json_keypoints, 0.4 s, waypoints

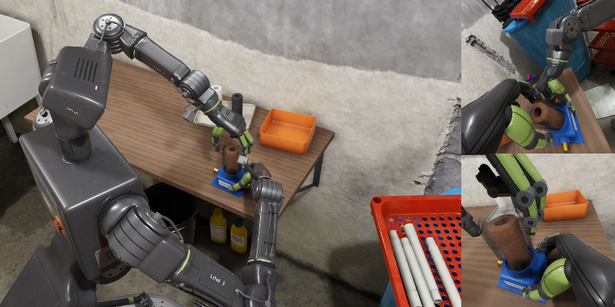R 460 9 28, -25 68 -69, 93 37 2, 63, tips 15 4 126, 24 83 125, 6 83 125, -10 43 56, -22 42 51. L 445 35 133, 0 0 -100, -61 79 0, 65, tips 15 -6 124, 24 -87 126, 6 -87 125, -10 -40 66, -22 -40 59. Base. Camera -158 -826 1063, 43 61 -67, 81 -58 -1
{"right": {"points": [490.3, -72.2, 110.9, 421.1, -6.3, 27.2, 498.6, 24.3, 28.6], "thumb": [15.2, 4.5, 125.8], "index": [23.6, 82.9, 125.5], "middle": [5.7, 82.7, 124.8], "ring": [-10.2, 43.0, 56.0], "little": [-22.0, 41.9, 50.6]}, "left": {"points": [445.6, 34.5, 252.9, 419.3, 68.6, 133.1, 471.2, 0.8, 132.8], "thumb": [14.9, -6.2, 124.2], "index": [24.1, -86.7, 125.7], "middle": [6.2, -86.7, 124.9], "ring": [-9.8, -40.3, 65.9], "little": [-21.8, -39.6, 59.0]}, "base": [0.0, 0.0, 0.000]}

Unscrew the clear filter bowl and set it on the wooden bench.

{"right": {"points": [490.4, -71.6, 109.0, 427.5, -3.3, 25.7, 491.0, 21.8, 26.3], "thumb": [18.1, 42.8, 121.1], "index": [21.7, 59.9, 121.7], "middle": [5.8, 62.6, 120.0], "ring": [-10.6, 42.4, 55.8], "little": [-21.6, 41.9, 50.5]}, "left": {"points": [447.3, 33.3, 252.8, 423.5, 62.3, 133.0, 469.9, 4.6, 132.7], "thumb": [14.9, -12.2, 124.2], "index": [24.0, -80.6, 125.5], "middle": [6.2, -80.8, 124.9], "ring": [-9.9, -41.1, 66.1], "little": [-21.6, -39.6, 59.0]}, "base": [0.2, -0.1, 0.000]}
